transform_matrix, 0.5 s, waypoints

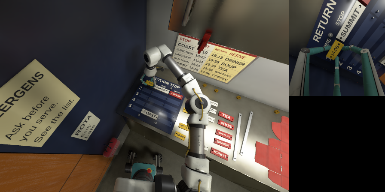R 714 16 41, 0 0 -100, -94 35 0, 40, tips 0 -29 199, 21 13 199, -22 13 199. Base. Camera 216 3 820, 45 5 -89, 10 -99 0
matrix: -0.350 -0.937 -0.005 0.714 -0.937 0.350 0.002 0.016 0.000 0.005 -1.000 0.041; gripper: 0.040; thumb: 0.000 -0.029 0.199; index: 0.021 0.013 0.199; middle: -0.022 0.013 0.199
base: 0.000 0.000 0.000

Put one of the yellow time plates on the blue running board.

matrix: -0.332 -0.943 0.016 0.715 -0.943 0.332 -0.013 0.015 0.007 -0.020 -1.000 0.032; gripper: 0.025; thumb: 0.000 -0.019 0.197; index: 0.019 0.005 0.198; middle: -0.020 0.006 0.198
